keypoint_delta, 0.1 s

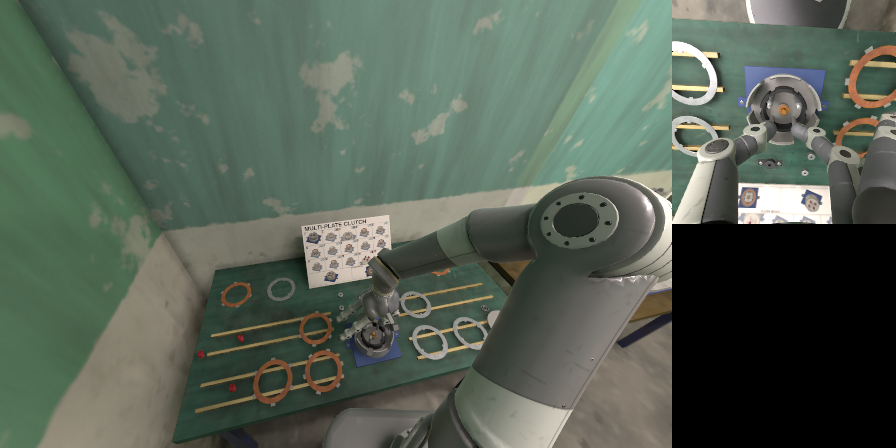R 133 741 396, 0 100 0, -98 0 -20, 19, tips 0 -22 176, 30 123 159, 0 20 178, -30 122 160. Base. Camera 865, 0 63 78, 100 0 0

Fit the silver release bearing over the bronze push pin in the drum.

R500500500512500502488500497t500490504i500502498m500510503r500503497 B500500500
